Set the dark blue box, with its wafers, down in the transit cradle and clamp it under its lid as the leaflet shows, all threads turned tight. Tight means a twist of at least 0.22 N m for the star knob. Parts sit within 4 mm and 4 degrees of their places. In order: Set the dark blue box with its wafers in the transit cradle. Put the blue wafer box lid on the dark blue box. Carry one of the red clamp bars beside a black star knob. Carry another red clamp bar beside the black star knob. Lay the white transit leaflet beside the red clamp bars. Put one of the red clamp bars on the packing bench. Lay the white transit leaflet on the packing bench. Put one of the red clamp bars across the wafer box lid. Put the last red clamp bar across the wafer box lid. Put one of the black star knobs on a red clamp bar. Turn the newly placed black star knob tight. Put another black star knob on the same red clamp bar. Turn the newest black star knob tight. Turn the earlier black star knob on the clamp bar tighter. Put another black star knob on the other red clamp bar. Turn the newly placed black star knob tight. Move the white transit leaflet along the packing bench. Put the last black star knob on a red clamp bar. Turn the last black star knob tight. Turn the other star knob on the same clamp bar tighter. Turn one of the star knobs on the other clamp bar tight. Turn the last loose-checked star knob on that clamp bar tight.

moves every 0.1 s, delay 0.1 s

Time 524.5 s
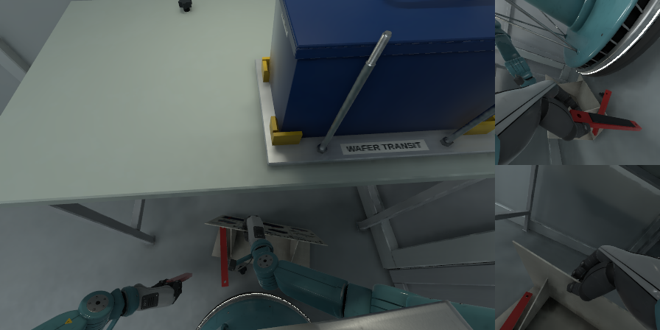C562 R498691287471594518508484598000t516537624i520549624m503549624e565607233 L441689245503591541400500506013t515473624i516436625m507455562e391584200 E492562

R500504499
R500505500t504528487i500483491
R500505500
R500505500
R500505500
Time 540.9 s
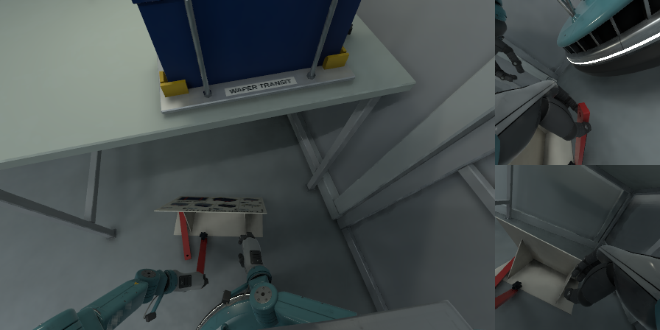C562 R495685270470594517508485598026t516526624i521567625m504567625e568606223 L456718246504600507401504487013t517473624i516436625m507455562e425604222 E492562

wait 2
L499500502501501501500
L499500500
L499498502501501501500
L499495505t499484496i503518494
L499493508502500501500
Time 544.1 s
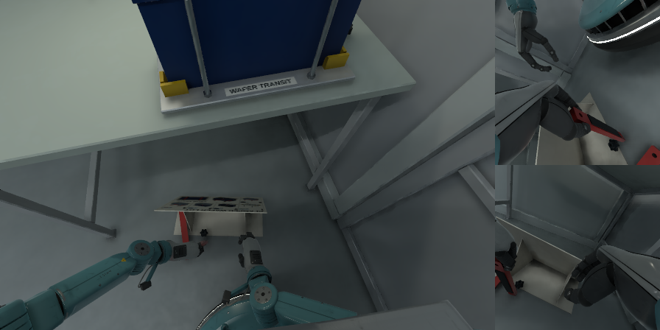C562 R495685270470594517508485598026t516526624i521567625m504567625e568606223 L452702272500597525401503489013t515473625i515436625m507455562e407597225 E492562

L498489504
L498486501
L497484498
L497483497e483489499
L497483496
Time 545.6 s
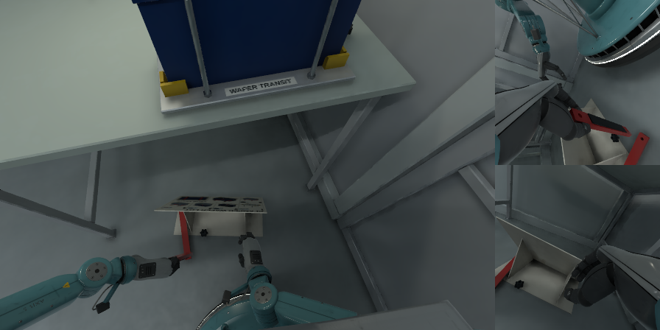C562 R495685270470594517508485598026t516526624i521567625m504567625e568606223 L438680259503595533400502502013t515474625i515436625m507455562e383578214 E492562

L488491487502503500500
L489492487502503500500
L490493489502503500500
L490494490502503500500
L492494492
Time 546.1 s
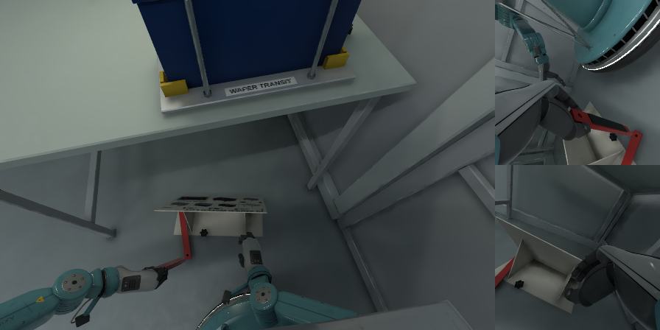C562 R495685270470594517508485598026t516526624i521567625m504567625e568606223 L433677253504593535400502507013t515474625i515436625m507455562e380574208 E492562

L494495493501502500500
L495496494501502500500
L494496494501501500500
L496497496501501500500
hold
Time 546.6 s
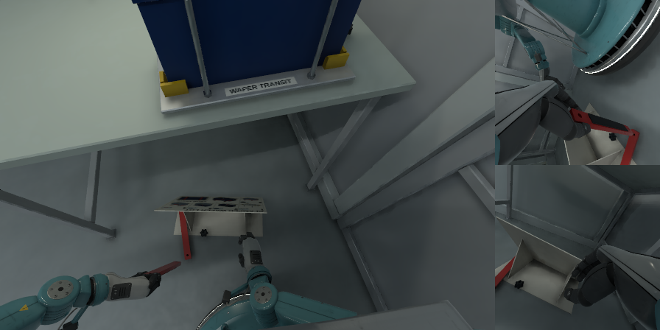C562 R495685270470594517508485598026t516526624i521567625m504567625e568606223 L429674249505593537401502510013t515474625i515436625m507455562e379571205 E492562

hold
hold
B501501501
B507505505
B519512513
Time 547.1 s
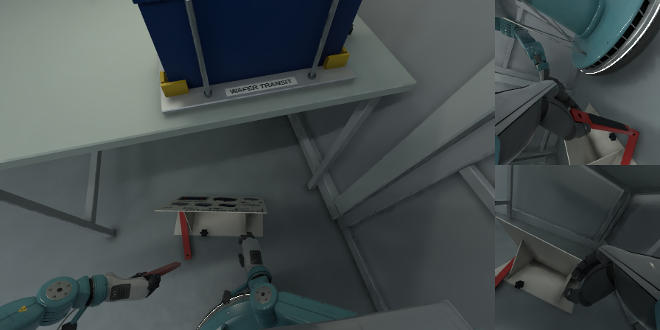C562 R495685270470594517508484598026t516526624i521567625m504567625e568606223 L429674249506593537401502511013t515474625i515436625m507455562e379571205 E492562

B531520521
B541527528
B546531532
B547531534
B544529532
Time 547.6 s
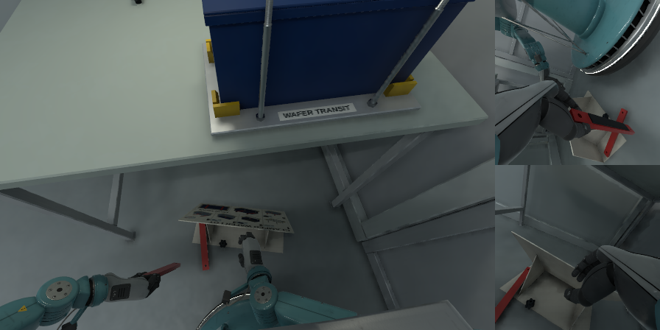C562 R495685270470594517508485598026t516526624i521567625m504567625e568606223 L429674249506593537401502511013t515474625i515436625m507455562e379571204 E492562

B537525526
B527518519
B514509511
hold
Lt502482495i502515495
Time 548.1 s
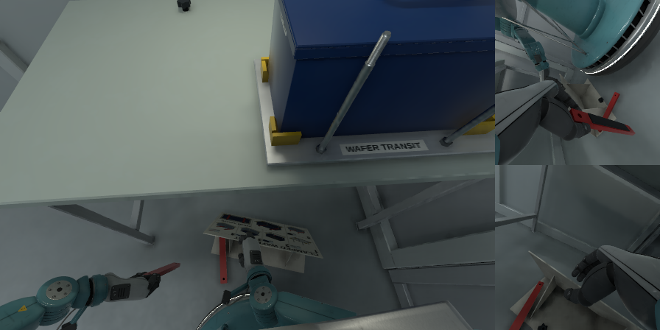C562 R495685270470594517508485598026t516526624i521567625m504567625e568606223 L429674249506593537401502511013t515474625i515436625m507455562e379571204 E492562

hold
hold
hold
R499501503500501500500t499498500i500502500m500502500
R498502505500503500500
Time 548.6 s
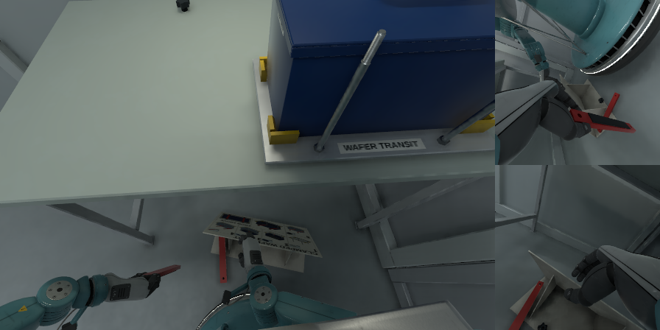C562 R495685270470594517508485598027t516526624i521568625m504568625e568606223 L429674249506593537401502511013t516474625i515436625m507455562e379571204 E492562

R496503508500504500500
R496504509500504500500
R496505511500505500500
R496506512500505500500
R497509510500504500500
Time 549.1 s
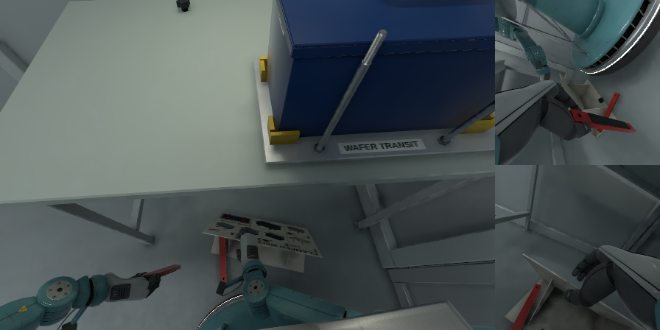C562 R493687275472594519516485598030t515524624i521569625m504569625e563606224 L429674249506593537401502511013t516474625i515436625m507455562e379571204 E492562

R500512508
R501513507
R501514507
R501513506
R501512506
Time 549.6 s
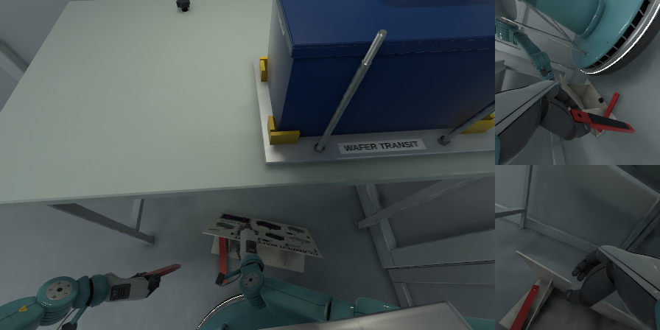C562 R493694279472594520518484597030t515524624i521569625m504569625e556606229 L429674249506593537401502511013t516474625i515436625m507455562e379571204 E492562

R500510505
R501508505e493499512
R501506504e496499512
R501505503e496499509
R500503501
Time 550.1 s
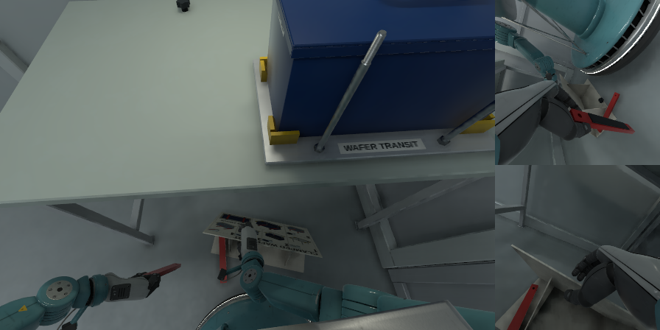C562 R493699282472594520518484597030t515524624i521569625m504569625e551606235 L429675249506593537401502511013t516474625i515436625m507455562e379571204 E492562

hold
hold
Rt500505500i500496500m500495500 Lt500482494
hold
Ri500496500m500495500
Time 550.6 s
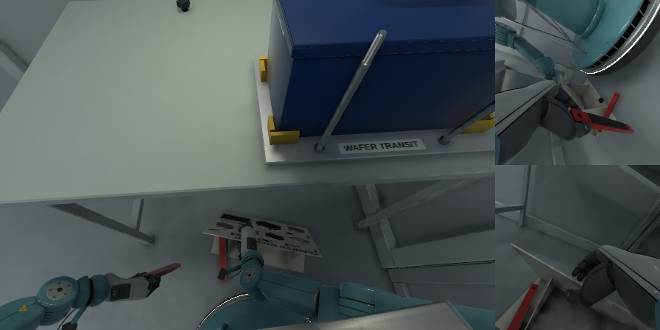C562 R493699282472594520518485597026t515526624i521567625m504567626e551606235 L429675249506593537401502511013t516473624i515436625m507455562e379571204 E492562

Rt500504500i500496500m500495500
Rt500503500i500496500m500495500
Rt500503500i500496500m500495500
Rt500503500i500496500m500494500
Rt500504500i500496500m500494500
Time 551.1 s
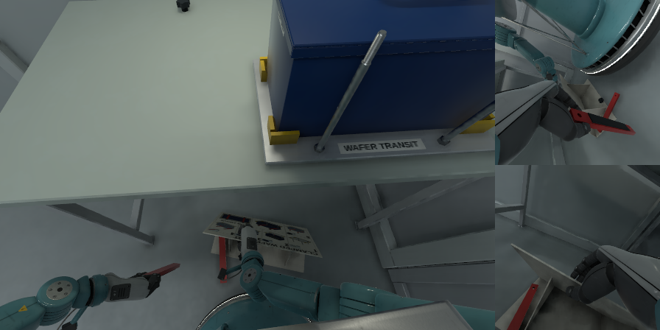C562 R493699282472594520518485597013t515532624i521561625m504558626e551606235 L429675249506593537401502511013t516473624i515436625m507455562e379571204 E492562

Rt500504500i500496500m500494500
Rt500504500i500495500m500499499
Rt500504500i500495500m500500499
Rt500504500i500495500
Rt500499500i500495500
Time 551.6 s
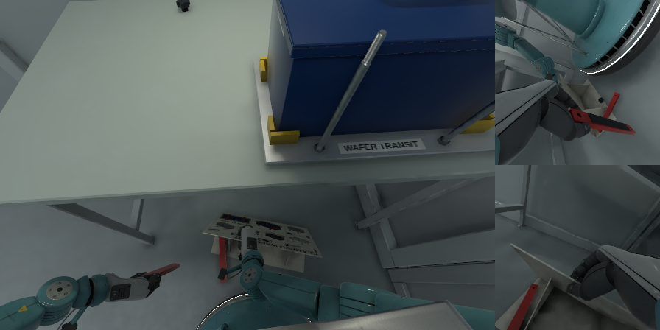C562 R493699282472594520518484597004t515537624i521555625m504556625e551606235 L429675249506593537401502511013t516473624i515436625m507455562e379571204 E492562

Rt501510496i500494497m500495498
Rt502521491i499487493m500491496
Rt504530486i499483490m501489495
R500500500t503528487
Rt504527487i500484492
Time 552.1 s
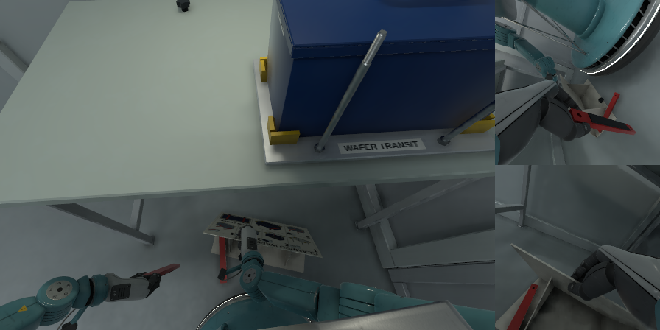C562 R493699282472594521518484597000t514539623i518552624m505555625e550606235 L429675249506593537401502511013t516473624i515436625m507455562e379571204 E492562

Rm500490495
hold
hold
hold
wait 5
Lt499483495i503516495
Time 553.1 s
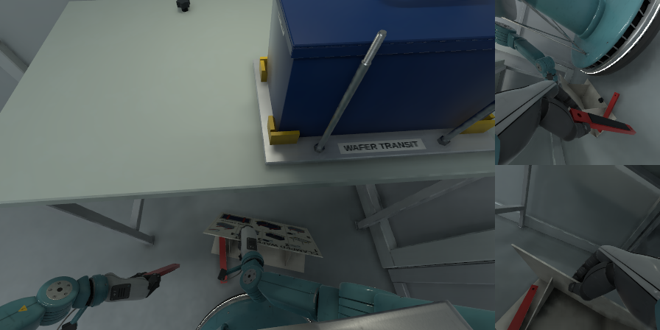C562 R493699282472594521518483597000t514539623i517551624m504555625e550606235 L429675249506593537401502511013t516473624i515436625m507455562e379571204 E492562

hold
hold
R501499501
R501499503
R501498505e505501506
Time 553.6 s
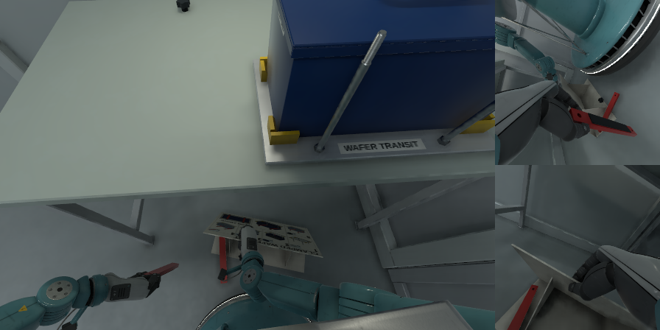C562 R494699282472594521518483597000t514539623i517551624m504555625e551606235 L429675249506593537401502511013t514473624i516436625m507455562e379571204 E492562

R501497506e506501508
R501497506
R501497506 Lt502483495
R501496508
R501496508
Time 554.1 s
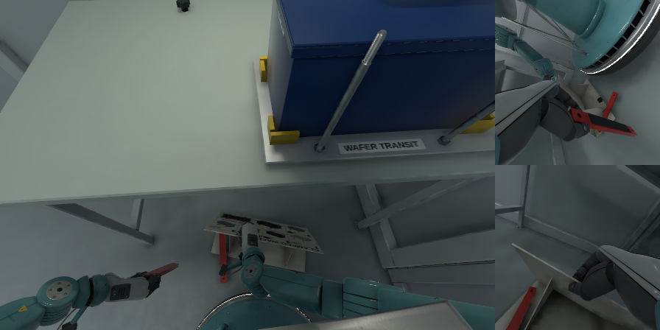C562 R494697285472594521518484597000t514539623i517551624m504554625e553606237 L429675249506593537401502511013t514473624i516436625m507455562e379571204 E492562

R501496508
R501496508
R501494506
R500492503
R499491500
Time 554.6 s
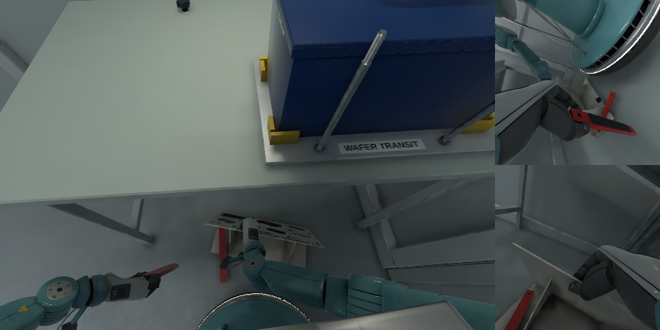C562 R495695288472594520518484597000t514539623i517552624m504554625e556606239 L429675249506593537401502511013t515473624i516436625m507455562e379571204 E492562

R499491499
R500491499
R501492500
R500494500
R500495500
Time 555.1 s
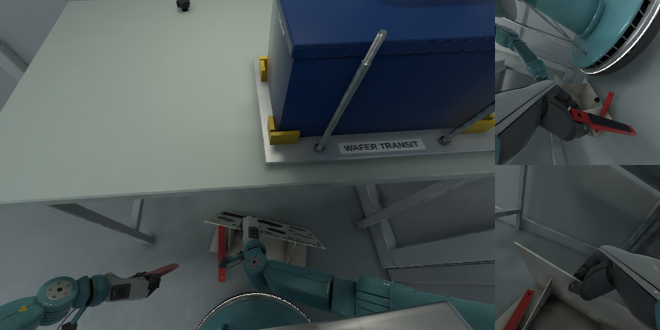C562 R495691289472594520518484597000t514539623i517552624m504553625e559606237 L429674249506593537401502511013t515473624i516436625m507455562e379571204 E492562

hold
Lt503483495
hold
hold
R501497500 L500498500
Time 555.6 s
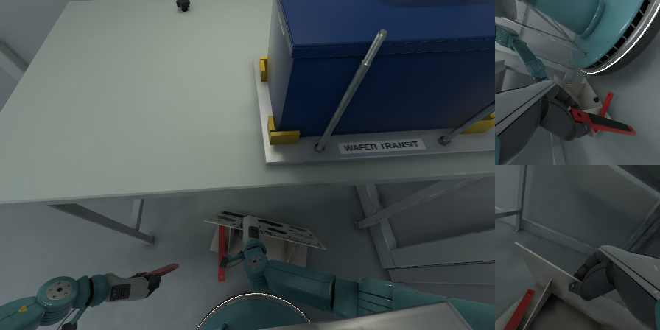C562 R495690289472594520518484597000t514539623i517552624m504553624e560606237 L429675249506593537401502511013t516473624i516436625m507455562e379571204 E492562

R502494500 L499496500
R503493500 L499496499
R503493500500501500500 L499496499
R504492501 L498495500
R505491501 L498493500
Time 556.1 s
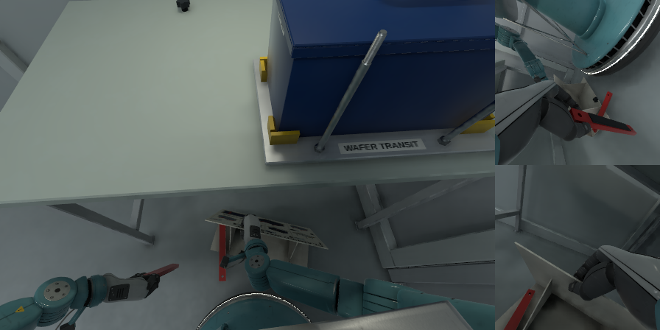C562 R496688289472594521519484597000t514539623i517552624m504553625e563607236 L429673249506593537401502511013t517473624i516436625m507455562e378569204 E492562

R506489501499501500500 L498493500
R506488500e511500501 L498492499
R507487501500501500500 L497492499
R507486502500502500500 L497491500
R508485501 L498490500
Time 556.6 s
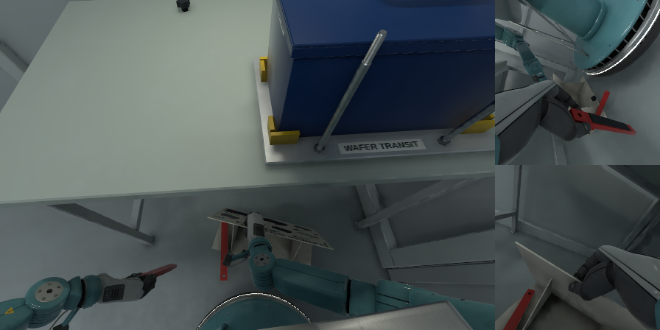C562 R499683289473594521520484597000t514539623i517552624m504553624e568606236 L428670249506593537401502510013t517473624i516436625m507455562e376566204 E492562

R508484501500501500500 L497489500
R510484501500501500500 L496489499
R509483502500502500500 L496489500
R510483502500502500500 L497489500t500482495
R510484502500502500500 L497489499
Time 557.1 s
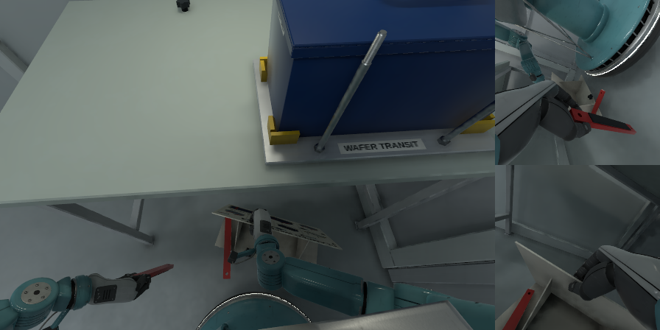C562 R504674290473594522523485596000t514539623i517552624m504553624e576605234 L426664249506593537401502511013t517473624i516436625m507455562e373561204 E492562

R511485502500502500500 L497489499
R511485502500502500500 L497489499
R511485501500502500500t504527487i502483492m500491495 L497489499
R510485501500502500500 L497490499
R510487502 L497490500
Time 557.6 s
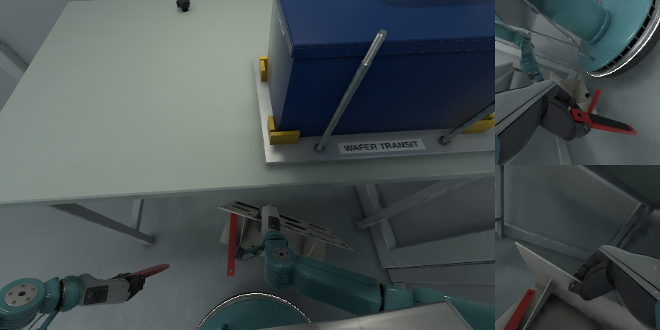C562 R510667291474594523527484595000t514539623i520552624m504553624e582604233 L424659248505593537401502511013t516473624i516436625m507455562e371555204 E492562

R509488502500502500500i499488494m501492496 L497491500
R508489501i499489495 L497492500
R507489501 L498492500
R507490501499501500500 L498493500
R506492501e506498503 L498494500
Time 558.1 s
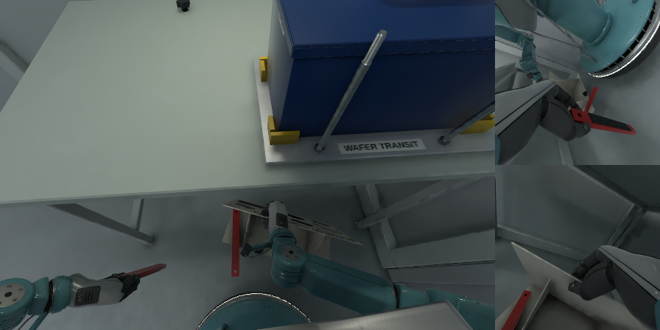C562 R514662292475594523529484595000t515539623i522552624m504554625e586602233 L423654248506593537401502510013t516473624i516436625m507455562e370551204 E492562

R505493501500501500500i498490496m501491495e505499503 L499495499
R504494501e504499502 L499496500
R503495500500501500500 L499496500
R503495500i498489494m500490494 L499496500
R502496500
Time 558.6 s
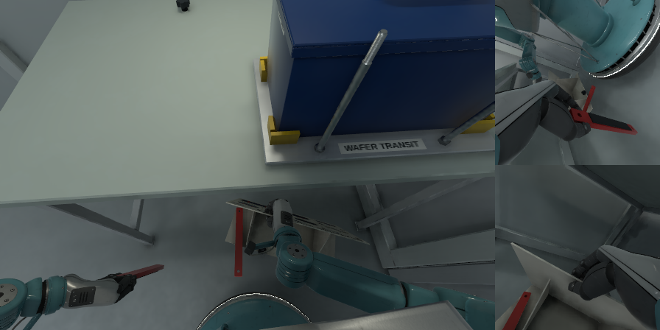C562 R516659293475594524530484594000t515540623i522552625m504554625e588602233 L422652248506593537401502511013t516473624i516436625m507455562e369549204 E492562

hold
Ri498489495m501491495
hold
Rt504526487i498488495m502492496
hold
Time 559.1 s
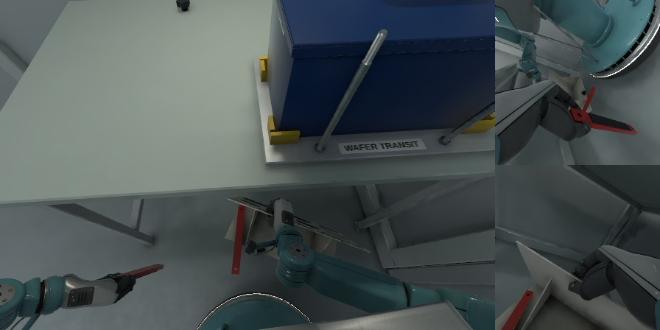C562 R517659293475594524531484594000t515540623i522552624m503554624e588602233 L422652248506593537401502511013t516473624i516436625m507455562e369549204 E492562

hold
R500498500i498487494m500490494 L501499499
hold
hold
Rm501491495
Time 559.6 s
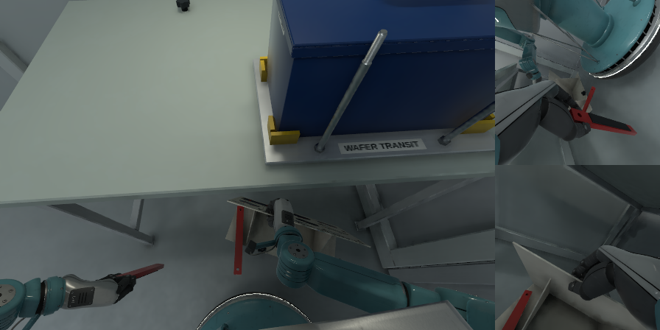C562 R516658293475594524530484594000t515540623i522552624m503554624e588602233 L422652248506593537401502511013t516473624i516436625m507455562e369549204 E492562

Rm502493496
B498502502
B492508509
Rt504526487m501490495 L500499500 B483518518
B475527527
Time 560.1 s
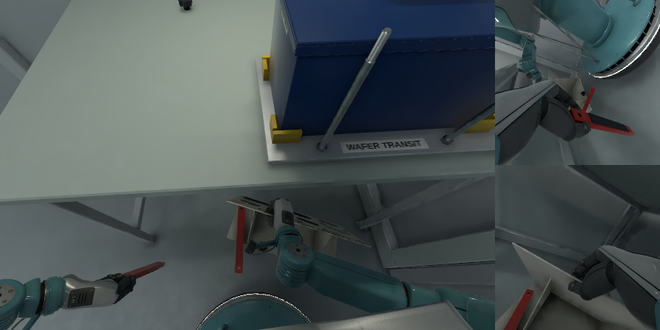C562 R516659293475594524531484594000t515540623i522552624m504555624e588602233 L422652248505593537401502511013t516473624i516436625m507455562e369548204 E492562

B468534535
B463539541
B459543545
B457546548
B456546548
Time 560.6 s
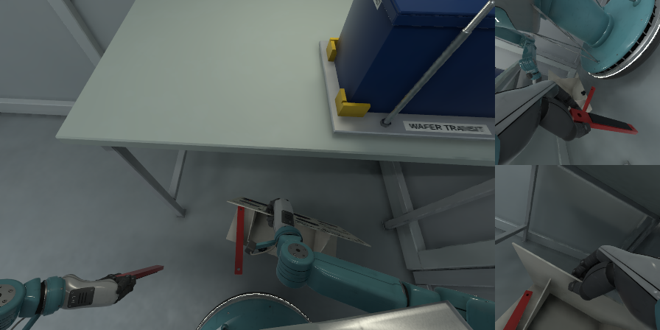C562 R516659293475594524530484594000t515540623i522552624m505554624e588602233 L422652248506593537401502511013t516473624i516436625m507455562e369549204 E492562

B458543546
Rt505526487 B462539541
B468534536
B475527529
B482519520
